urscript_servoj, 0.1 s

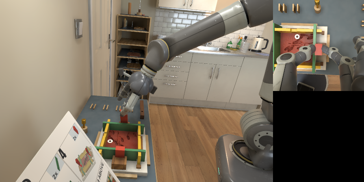R joints 3 -1 1 123 9 42 45, 556 31 131, 40 18 -90, 32 -95 -4, 11, tips 0 -19 175, 30 95 176, 0 16 178, -30 108 171. Torso joints 562. Base. Camera 327 604 488, 28 -87 -40, -94 -34 8
servoj([0.0554, -0.0192, 0.0095, 2.1514, 0.1496, 0.7282, 0.7868])
rq_move(236)
set_thumb([0.000, -0.019, 0.175])
set_index([0.030, 0.095, 0.176])
set_middle([0.000, 0.016, 0.178])
set_ring([-0.030, 0.108, 0.171])
set_torso([0.562])
set_base([0.000, 0.000, 0.0000])

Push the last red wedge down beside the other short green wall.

servoj([0.0534, -0.0049, 0.0107, 2.1704, 0.1751, 0.6882, 0.7840])
rq_move(254)
set_thumb([0.000, 0.000, 0.167])
set_index([0.030, 0.095, 0.177])
set_middle([0.000, -0.015, 0.162])
set_ring([-0.030, 0.108, 0.170])
set_base([0.000, 0.000, 0.0001])
